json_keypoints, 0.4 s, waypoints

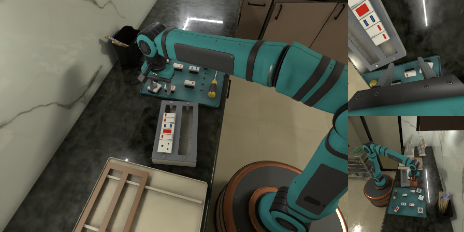R 616 -367 118, 0 0 -100, 97 -25 0, 62. Base. Camera 513 157 692, 6 -57 -82, -100 -6 -3
{"arm": {"points": [616.3, -367.3, 237.7, 576.4, -356.6, 117.9, 655.5, -377.4, 117.6]}, "base": [0.0, 0.0, 0.000]}

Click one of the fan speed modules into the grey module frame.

{"arm": {"points": [657.4, -455.6, 219.4, 621.0, -437.1, 99.3, 693.6, -474.9, 99.4]}, "base": [-0.1, -0.1, 0.000]}
